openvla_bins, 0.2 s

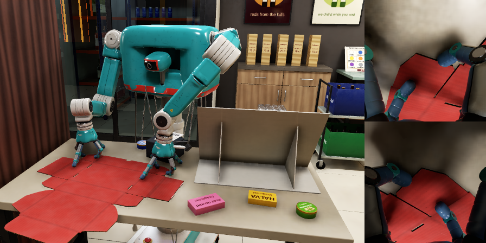R -377 148 1247, 6 95 29, 93 5 -36, 45, tips 0 -30 111, 95 0 110, 0 28 111, -95 0 110. L -74 187 1141, -7 93 36, 70 31 -65, 43, tips 0 28 111, 94 0 111, 0 -28 111, -95 0 110. Base. Camera 535, 1 -95 -31

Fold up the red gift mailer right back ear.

139 123 143 128 153 137 84 128 129 128 128 128 128 128 128 128 128 128 128 123 133 113 127 137 130 86 128 128 128 128 128 128 128 128 128 128 128 128 128 128 128
